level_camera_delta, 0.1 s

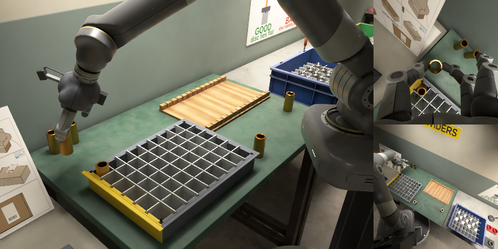R -310 489 798, -44 89 10, 3 -9 100, 27, tips 0 -27 175, 30 101 174, 0 23 177, -30 100 174. Base. Camera 1501, 1 51 86, 100 -2 0

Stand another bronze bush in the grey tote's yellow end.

R528490484500517499485t500523491i500498501m500466484r500496501 B500500500
